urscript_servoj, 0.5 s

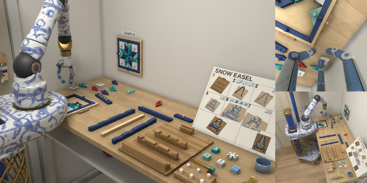R joints -14 36 28 109 -24 41 -33, 418 259 86, -1 1 -100, 3 100 1, 32, tips 0 -24 147, 21 12 146, -21 12 146. Torso joints 549. Base. Camera -521 -1190 696, 67 64 -37, 69 -72 0
servoj([-0.2375, 0.6359, 0.4860, 1.9014, -0.4258, 0.7092, -0.5707])
rq_move(198)
set_thumb([0.000, -0.024, 0.147])
set_index([0.021, 0.012, 0.146])
set_middle([-0.021, 0.012, 0.146])
set_torso([0.549])
set_base([0.000, 0.000, 0.0000])

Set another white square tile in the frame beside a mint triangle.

servoj([-0.3210, 0.8526, 0.4516, 1.5558, -0.4523, 0.8217, -0.5935])
rq_move(196)
